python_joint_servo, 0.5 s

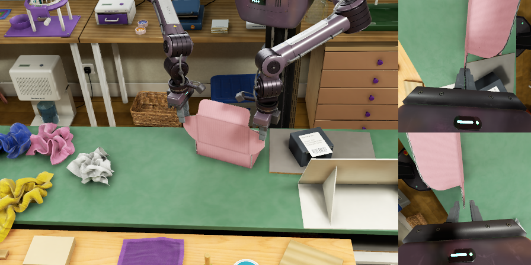R joints 96 24 -113 73 -70 14 49, 568 -144 172, -2 5 -100, 100 2 -2, 24. L joints 98 26 -116 77 -67 15 54, 559 148 172, -2 -6 -100, -100 -2 2, 2. Torso joints 820. Base. Camera 1692 515 1203, -67 -36 -65, -43 90 -5
right.servo_j([1.673, 0.419, -1.973, 1.277, -1.219, 0.237, 0.854])
right.gripper.move(0.024)
left.servo_j([1.708, 0.446, -2.024, 1.345, -1.175, 0.253, 0.941])
left.gripper.move(0.002)
torso.move(0.820)
base.move(0.000, 0.000, 0.000)

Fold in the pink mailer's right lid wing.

right.servo_j([1.669, 0.421, -1.969, 1.280, -1.219, 0.232, 0.866])
right.gripper.move(0.000)
left.servo_j([1.706, 0.437, -2.023, 1.330, -1.177, 0.258, 0.940])
left.gripper.move(0.000)
